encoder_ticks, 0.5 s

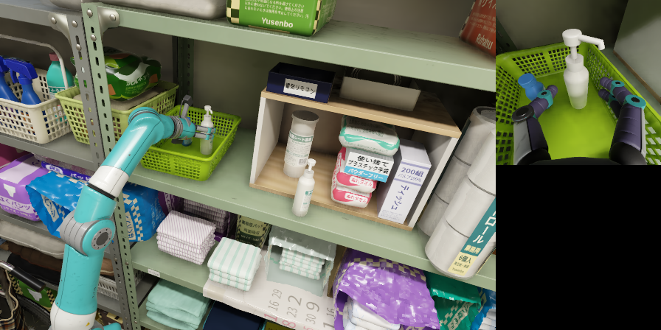R joints 57 11 42 -20 68 73, 327 -411 1482, 50 -79 -36, -85 -53 0, 57, tips 0 -36 122, 10 36 123, -10 35 123. Torso joints 582. Camera -474 -115 1890, 74 -43 -52, -45 -89 10
2691,2174,2521,1820,2827,2873,57,0,-36,122,10,36,123,-10,35,123,582

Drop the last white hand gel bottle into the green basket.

2771,2029,2647,1745,2801,2938,58,0,-36,122,10,36,123,-10,35,123,582
